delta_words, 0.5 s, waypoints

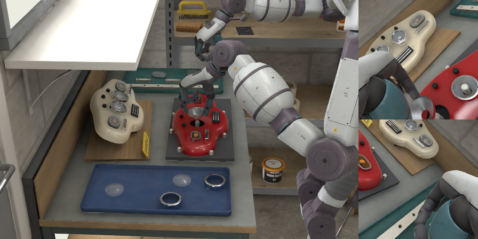R 107 806 1980, 0 100 0, -93 0 -37, 0, tips 24 48 133, 28 65 136, 9 54 86. L 48 817 1574, 0 100 -1, 95 0 -32, 31, tips 22 -22 153, 22 -93 154, 9 -56 79. Base. Camera 925, 0 48 88, 100 1 0

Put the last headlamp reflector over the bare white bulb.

R right 0t501502499i500499499m500500500 L right 6 down 11 away 12 tipaway 0 close 15t500493499i501507499m500501501 B500500500
